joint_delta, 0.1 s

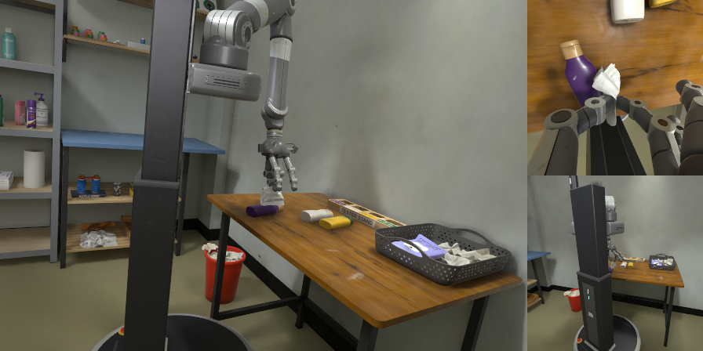R joints -55 56 -10 136 36 -7 94, 304 147 880, 8 -22 -97, 21 -95 23, 0, tips 0 -13 175, 30 95 176, 0 9 178, -30 95 176. Torso joints 969. Base. Camera -46 -1096 1162, 23 95 -19, 97 -21 13

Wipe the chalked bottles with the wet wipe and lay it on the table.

R379517449467523575495500t500518492i500501500m500471484r500501500 B500500500
